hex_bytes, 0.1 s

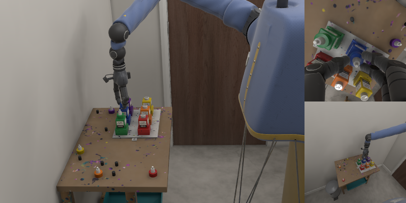R -197 818 1582, 0 100 -1, -35 1 93, 24, tips 0 -23 175, 15 23 177, -15 23 177. Base. Camera 946, -3 46 89, 100 6 0

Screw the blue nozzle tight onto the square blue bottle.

8018058177EE8048B9F17800800800800800800800800800800800800
